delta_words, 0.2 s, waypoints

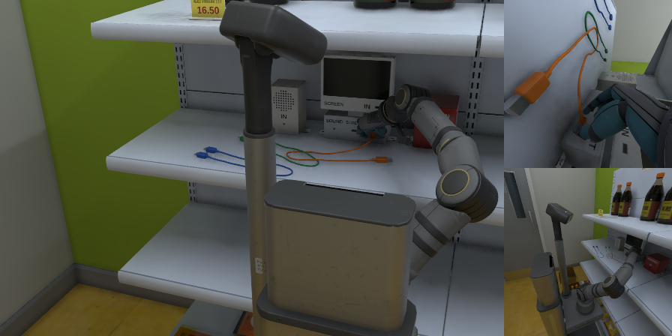R 291 557 1380, 24 73 64, -93 0 36, 12, tips 13 22 104, 13 57 105, 6 36 61. Base. Camera 593, -2 42 91, 100 4 0

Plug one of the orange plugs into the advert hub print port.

R left 4 near 7 cw 1t500500500i500500500m500500500 B500500500
